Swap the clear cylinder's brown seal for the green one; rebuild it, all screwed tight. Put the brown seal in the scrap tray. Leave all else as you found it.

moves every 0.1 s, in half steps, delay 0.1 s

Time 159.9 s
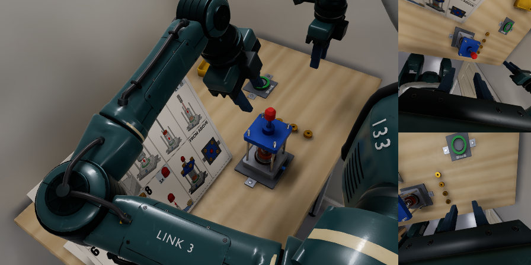C549 R566654438500600500557500582034e640593431 L520622376535593513547470583044e462589306

L504510501489504530500e529452538
L500506500493504527500e527460532
L498506501493502522500
L498504501494502518500e520474520
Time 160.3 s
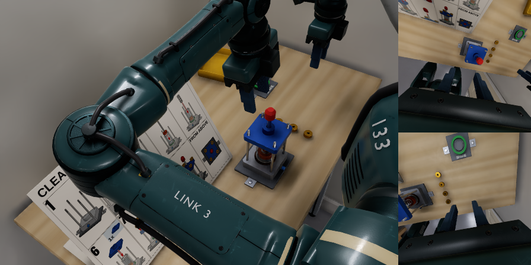C549 R566654438500600500557500582034e640593431 L521624376512599504555490583044e468578314

L496502501496502516500
L498500499497500511500
hold
hold
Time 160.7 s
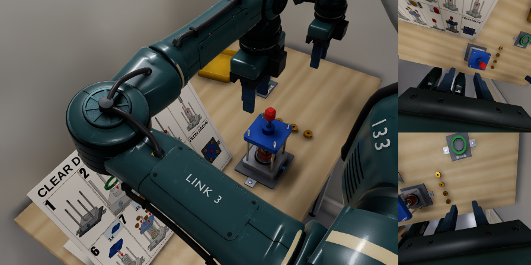C549 R566654438500600500557500582034e640593431 L520625376500600500557500582044e472574318

L510500516
L524506535
L538536556
L542566565e546528556
